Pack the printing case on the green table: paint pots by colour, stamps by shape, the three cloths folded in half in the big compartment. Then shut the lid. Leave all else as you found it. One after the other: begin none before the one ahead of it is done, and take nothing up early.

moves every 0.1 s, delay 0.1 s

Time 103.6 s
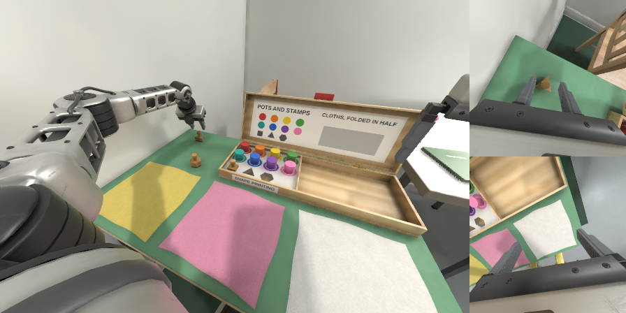C536 R583542295500600500581500441110e604498226 L457587423509587549598500482045e424533330 E536536

L499516499
L500509500
L500503500
hold
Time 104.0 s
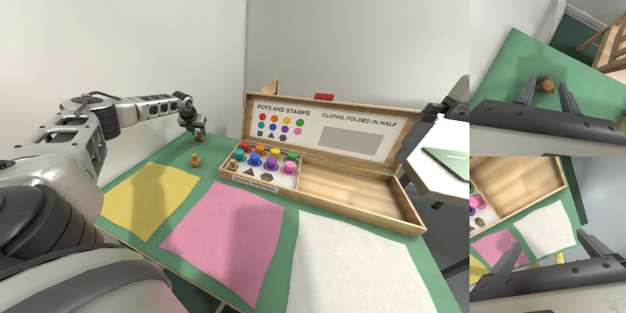C536 R583542295500600500581500441110e604498226 L457593423509586550598500483045e424535330 E536536

hold
L500500500500500500494
hold
L500500500500500500494
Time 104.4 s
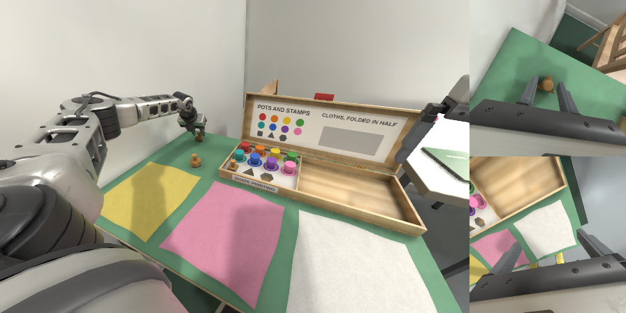C536 R583542295500600500581500441110e604498226 L457593423509586550598500483039e424535330 E536536

hold
L500500500500500500494
hold
L500500500500500500494
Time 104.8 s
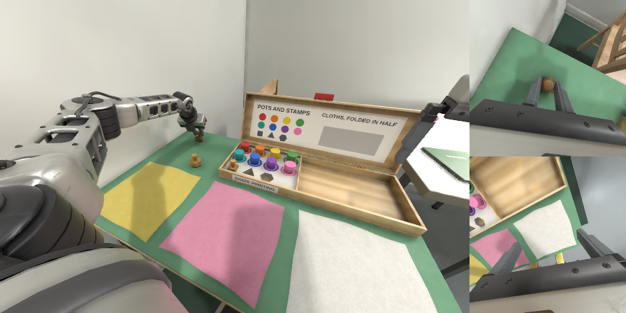C536 R583542295500600500581500441110e604498226 L457593423509586550598500483026e424535330 E536536

hold
L500500500500499500494
hold
hold
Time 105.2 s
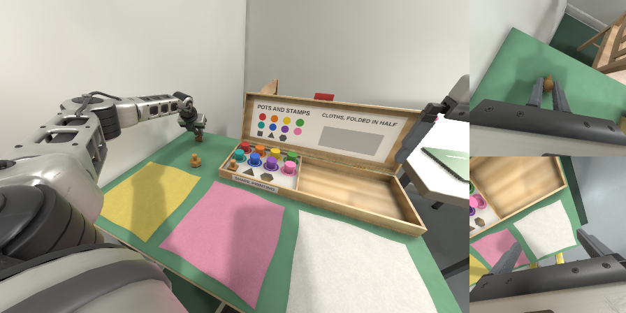C536 R583542295500600500581500441110e604498226 L457593423508586550599500484019e424535330 E536536

hold
L500494500500501500494
L500487500
L500478500
L500472500
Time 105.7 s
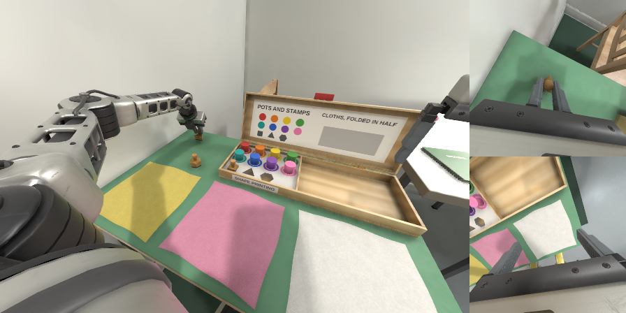C536 R583542295500600500581500441110e604498226 L457588423509586550598500483019e423533330 E536536

L502468497
L506468493
L515478483
L524491473
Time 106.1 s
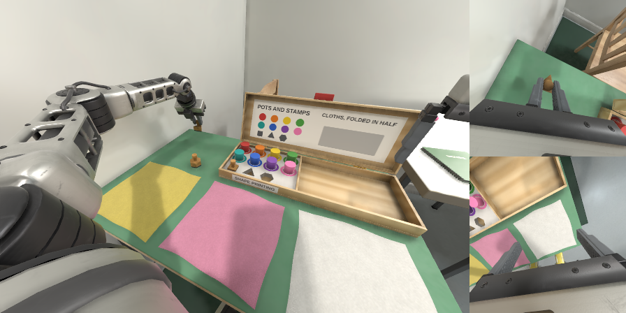C536 R583542295500600500581500441110e604498226 L460575420509586550598500483019e421530329 E536536

L527499467499501500500
L528500466499502500500
L529500466
L529500466500501500500
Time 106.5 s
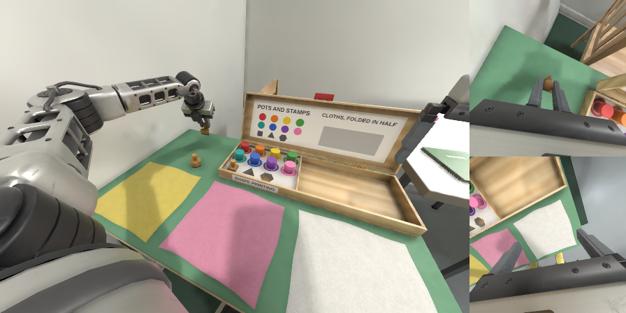C536 R583542295500600500581500441110e604498226 L470575407509587549598500481019e417530326 E536536

L529500466e499497499
L529500466500501500500e501495500
L529500466499502500500
L529501466
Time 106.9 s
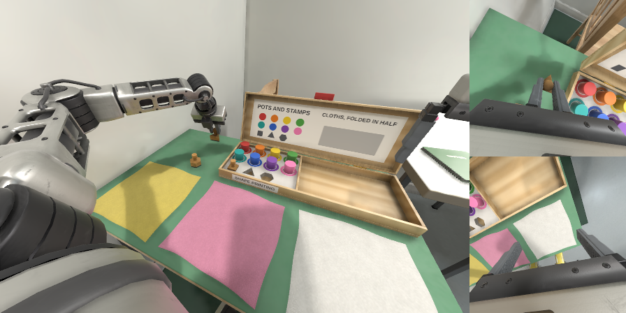C536 R583542295500600500581500441110e604498226 L484575391510586549598500480019e417528326 E536536

L529500466
L529500466500501500500
L528500466
L528501466500501500500
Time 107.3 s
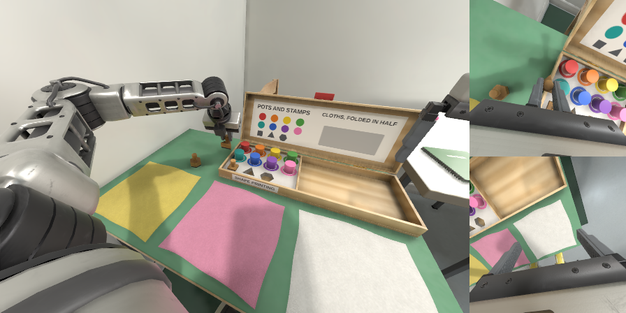C536 R583542295500600500581500441110e604498226 L496574376511586549598500478019e421527328 E536536

L529501466e517492508
L529500466499502500500
L528501467
L525504470
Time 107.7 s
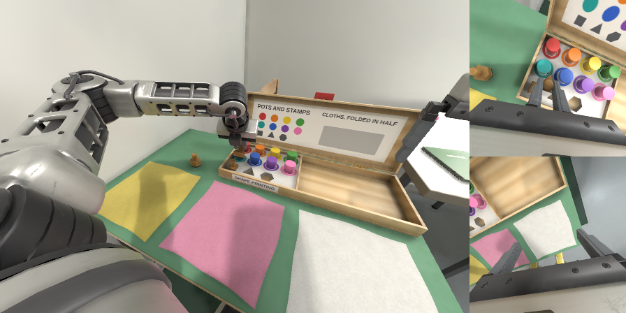C536 R583542295500600500581500441110e604498226 L507574363511587549597500477019e427525331 E536536

L517512479500501500500
L508518490
L503520497
L501516499
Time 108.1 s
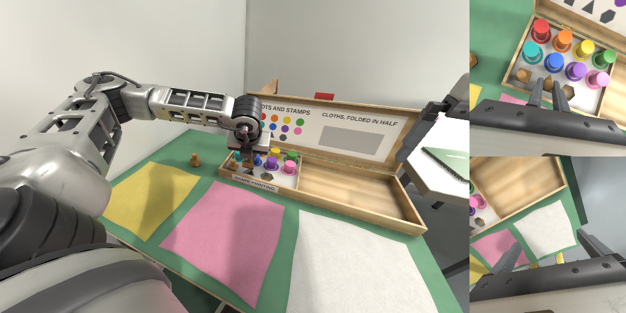C536 R583542295500600500581500441110e604498226 L513580356512587549597500476019e434525334 E536536

L500509500
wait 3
L500500500
L501501501
L501503501
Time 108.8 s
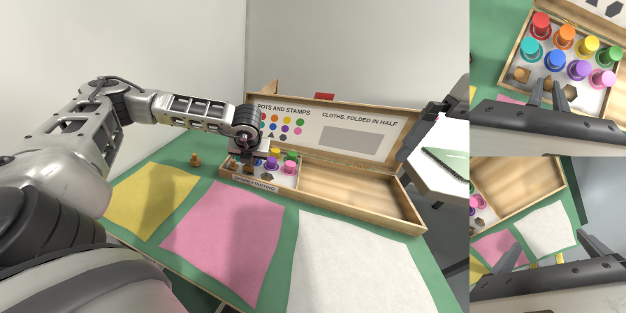C536 R583542295500600500581500441110e604498226 L513583356512587548597500476019e435527334 E536536

L500504500
L500505500
L500505500
L500506500
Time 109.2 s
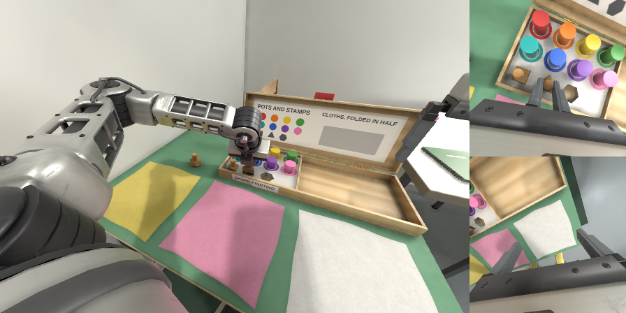C536 R583542295500600500581500441110e604498226 L513585356512587548597500476019e435528334 E536536

L500506500
L500506500
L500506500
L500506500
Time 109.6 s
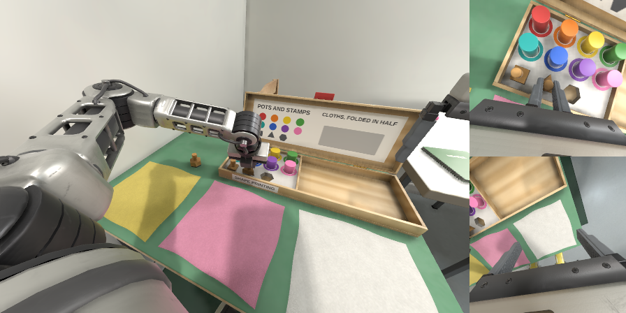C536 R583542295500600500581500441110e604498226 L513588356512587548597500476019e435529334 E536536

L500505500
L500505500500499500500
hold
L500502500
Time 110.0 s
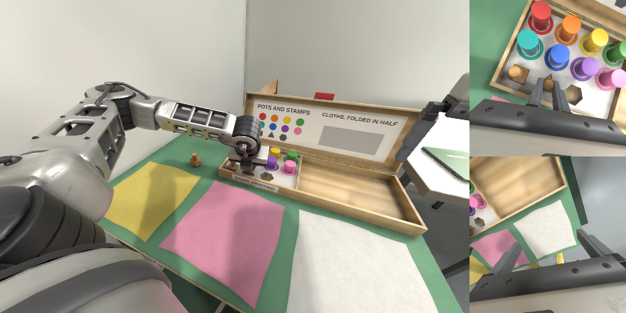C536 R583542295500600500581500441110e604498226 L513590356512587549597500476019e436530335 E536536

L500501500
hold
L500501500500500500513
hold
hold
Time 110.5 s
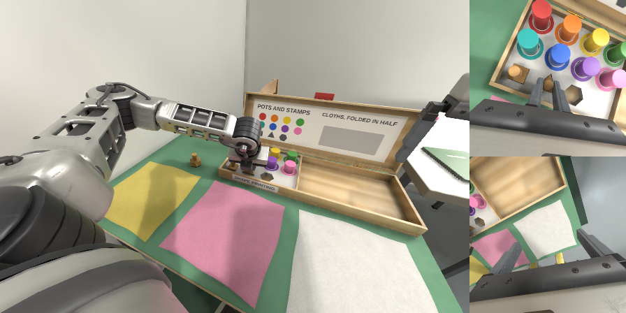C536 R583542295500600500581500441110e604498226 L513590356511587549597500476031e436530335 E536536

hold
L500494500
L500487500e499490499
L500479500e498489499
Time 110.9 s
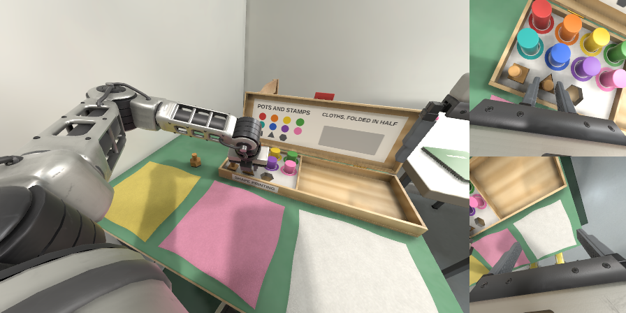C536 R583542295500600500581500441110e604498226 L513590356512587549597500476032e436530334 E536536

L499474501e496490498
L491475503
L482480506500500500503
L472488510
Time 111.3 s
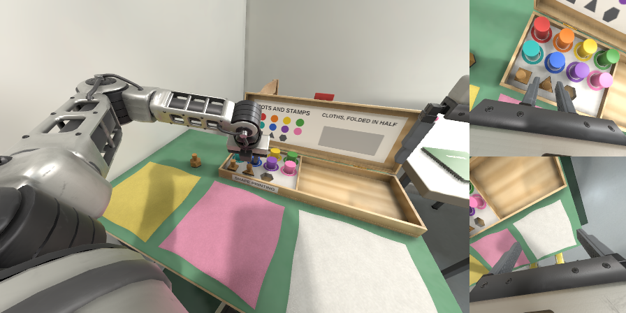C536 R583542295500600500581500441110e603498226 L510579357512586549597500476033e431526332 E536536

L464497514
L460501515500499500500
L459502515500499500504
L459502515
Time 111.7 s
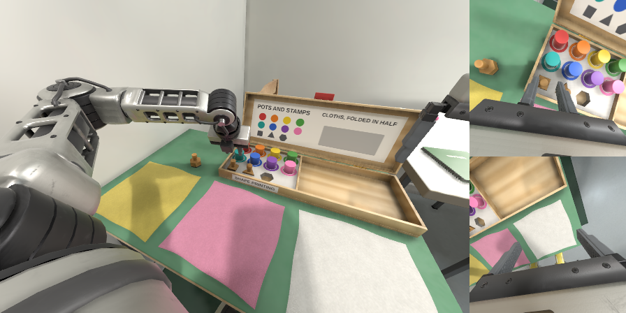C536 R583542295500600500581500441110e604498226 L495577362512586549597500477039e415529325 E536536

L460502515500499500500
L460501515
L459501515500499500504
L459501515
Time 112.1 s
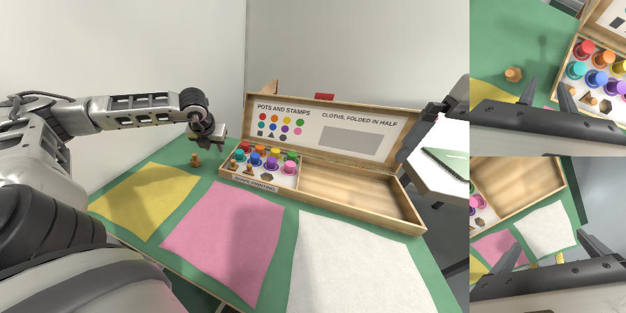C536 R583542295500600500581500441110e604498226 L478578369511587549598500478043e403533315 E536536

L461503514
L468510511
L477518508500499500500
L488525505
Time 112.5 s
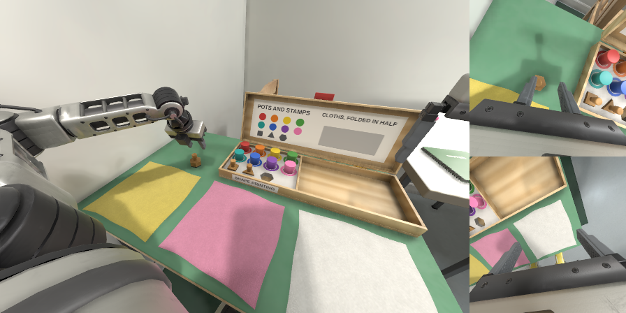C536 R583542295500600500581500441110e604498226 L463581374511587549598500478043e396536307 E536536

L496527501
L500523500
L501516500
L500508500
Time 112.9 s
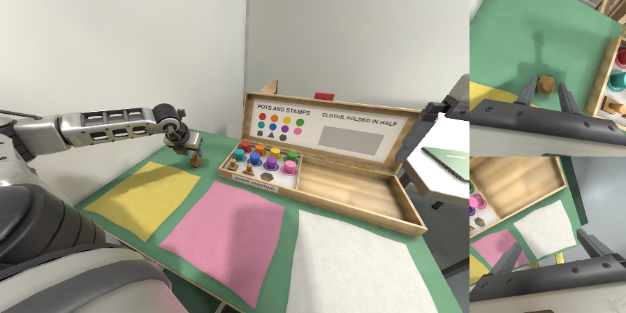C536 R583542295500600500581500441110e604498226 L461590375511587549598500479043e396536307 E536536

hold
L500500500
hold
L501500500500500500494
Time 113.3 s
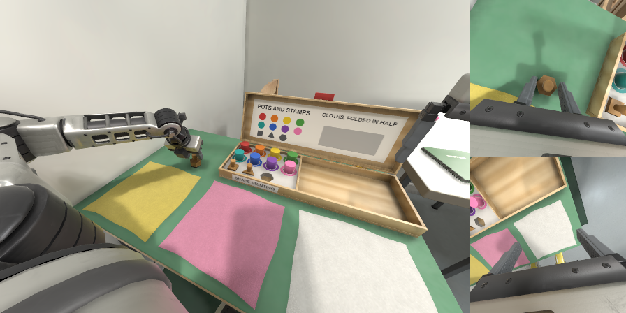C536 R583542295500600500581500441110e604498226 L461592375511587549598500479043e396536307 E536536

hold
L500500500500500500494
hold
L500500500500500500494
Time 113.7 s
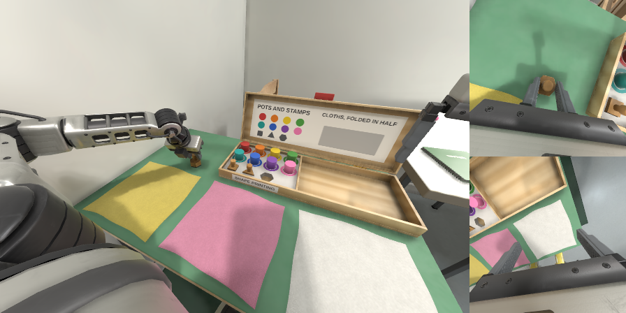C536 R583542295500600500581500441110e604498226 L461592375511587549598500479031e396536308 E536536

hold
L500500500500500500494
hold
L500500500500500500494
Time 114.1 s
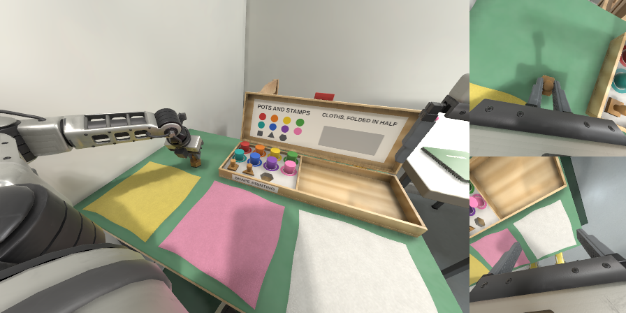C536 R583542295500600500581500441110e604498226 L461592375511587549598500479019e396536307 E536536

hold
L500500500500500500494
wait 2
L500494500
L500486500
L500478500
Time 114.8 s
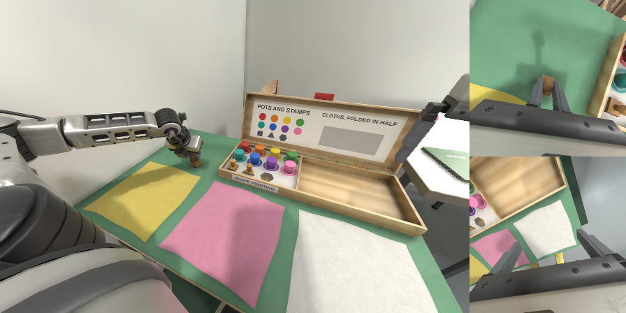C536 R583542295500600500581500441110e604498226 L461591375511587549598500479019e396536307 E536536

L501472500
L504468499
L510468496500501501500
L523479491500502501500
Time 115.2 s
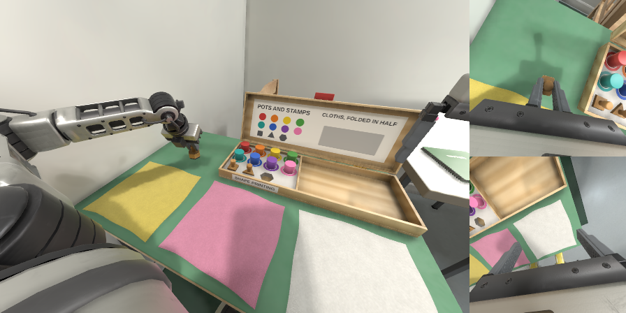C536 R583542295500600500581500441110e604498226 L462579375511587549598500479019e397535308 E536536

L536492487500502500500
L542499485500502500500
Re500500501 L543500484500503500500e523489523
L543500484500503499500
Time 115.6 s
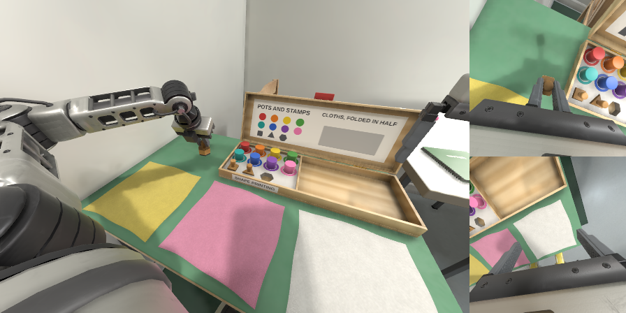C536 R583542295500600500581500441110e604498226 L477575369512587548597500476019e405532317 E536536

L543500484500503499500
L543502483499503500500
L543500484
L543500484500502500500e536487520
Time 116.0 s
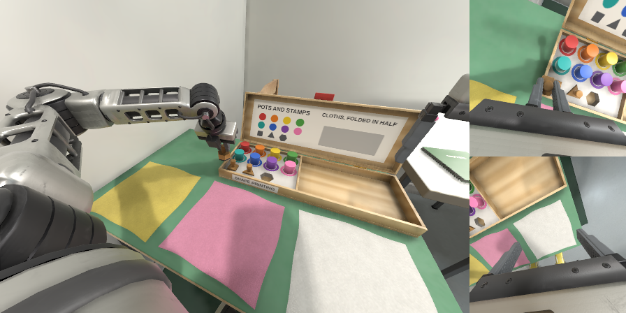C536 R583542295500600500581500441110e604498226 L495575362514587548596500472019e418528327 E536536

L543500484500503500500e538489518
L543500484500503500500e540492516
L543501484500503500500e541494514
L542501485500503499500e542493510
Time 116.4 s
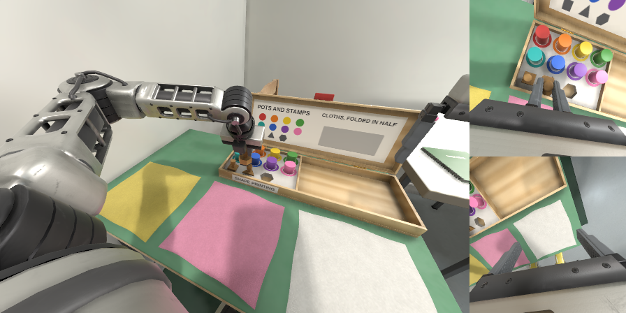C536 R583542295500600500581500441110e604498226 L514575355515587547595500469019e436524334 E536536

L538503486500503499500
L526511490
L513519495
L504520498
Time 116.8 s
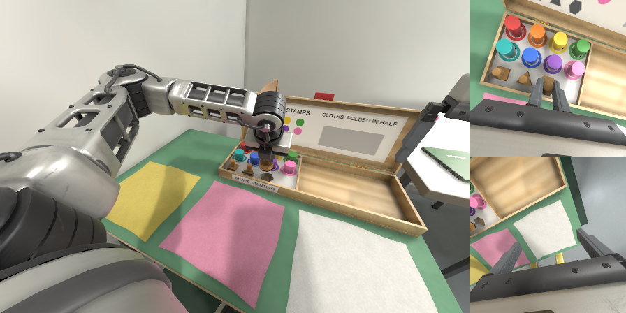C536 R583542295500600500581500441110e604498226 L527578350517587547594500466019e447524336 E536536

L500516499
L500509500
hold
hold
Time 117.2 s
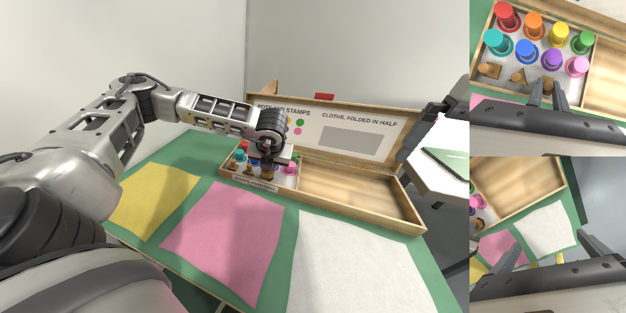C536 R583542295500600500581500441110e604498226 L528584350517587547594500466019e448526337 E536536

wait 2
L500501501
L500502501
L500504500
L500505500
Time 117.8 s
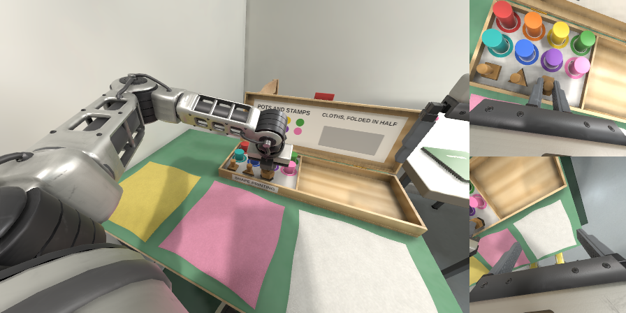C536 R583542295500600500581500441110e604498226 L528585350517587547594500465019e448526337 E536536

L500505500
L500506500
L500506500
L500506500
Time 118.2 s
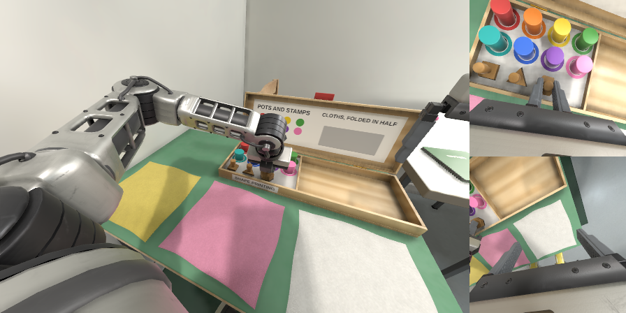C536 R583542295500600500581500441110e604498226 L528587350517587547594500466019e448528337 E536536

L500505500
L500505499
L500505500
L500505500
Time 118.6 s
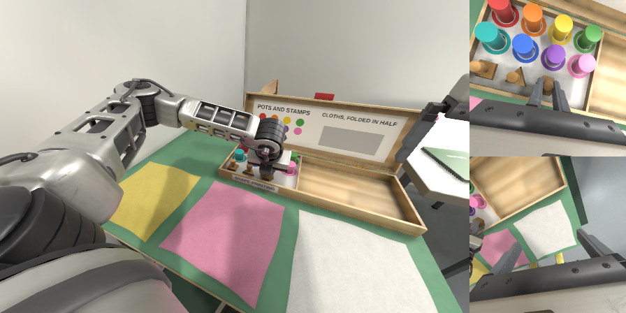C536 R583542295500600500581500441110e604498226 L528589350517587547594500466019e449529337 E536536

L500503500
hold
hold
L500500500500500500513
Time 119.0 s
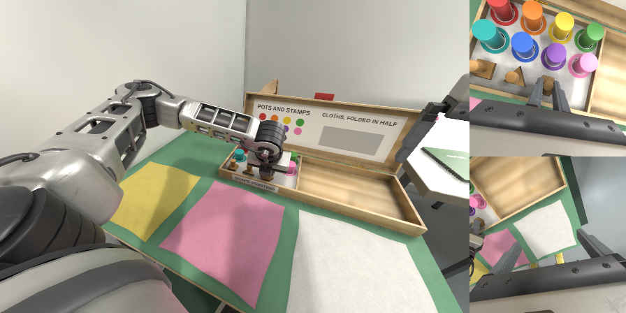C536 R583542295500600500581500441110e604498226 L528590350517587547594500466019e449529337 E536536

hold
hold
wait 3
E491503
E467511
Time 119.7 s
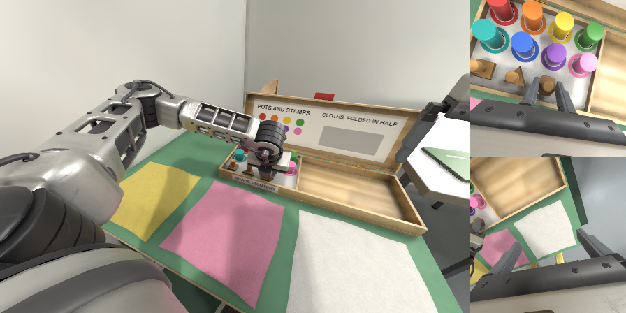C536 R582542295500600500581500441110e604498227 L527590350517587547594500466032e448529337 E536536

E435522
E407532
E395536
E405533
